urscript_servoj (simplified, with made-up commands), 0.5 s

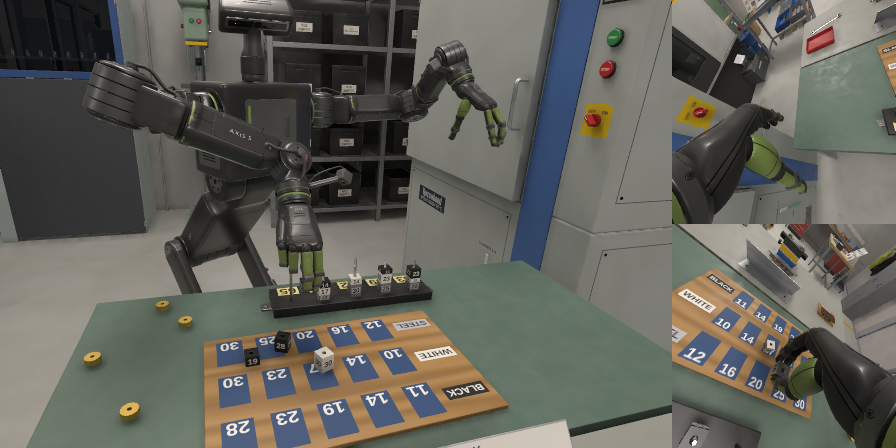R joints 107 44 -122 115 55 -76 111, 500 -228 127, 2 0 -100, 86 -52 1, 19, tips 15 29 124, 24 63 125, 7 63 125, -10 41 57, -21 40 52. L joints 92 65 -62 104 76 -89 36, 501 329 336, 0 0 -100, -100 0 0, 96, tips 15 12 123, 21 -106 124, 4 -106 125, -13 -107 122, -28 -104 102. Torso joints 356. Base. Camera 994 -674 480, -65 68 -34, 71 70 3
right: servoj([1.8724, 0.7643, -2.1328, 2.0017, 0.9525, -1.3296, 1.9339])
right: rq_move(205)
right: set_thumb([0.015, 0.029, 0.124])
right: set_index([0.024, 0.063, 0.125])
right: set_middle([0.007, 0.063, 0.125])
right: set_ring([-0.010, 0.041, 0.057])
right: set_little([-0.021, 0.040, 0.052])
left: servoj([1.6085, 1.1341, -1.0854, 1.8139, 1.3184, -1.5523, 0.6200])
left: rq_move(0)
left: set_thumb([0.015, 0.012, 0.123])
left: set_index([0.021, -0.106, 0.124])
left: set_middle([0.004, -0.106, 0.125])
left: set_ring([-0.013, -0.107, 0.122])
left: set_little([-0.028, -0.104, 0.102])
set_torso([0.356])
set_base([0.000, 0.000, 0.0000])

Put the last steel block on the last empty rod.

right: servoj([1.9108, 0.7192, -2.1144, 2.3285, 0.9749, -1.5293, 2.2041])
right: rq_move(243)
right: set_thumb([0.016, 0.046, 0.119])
right: set_index([0.023, 0.055, 0.123])
right: set_middle([0.006, 0.054, 0.122])
right: set_ring([-0.010, 0.042, 0.056])
right: set_little([-0.021, 0.041, 0.051])
left: servoj([1.6101, 1.1321, -1.0853, 1.8115, 1.3183, -1.5537, 0.6192])
set_base([0.000, 0.000, 0.0002])
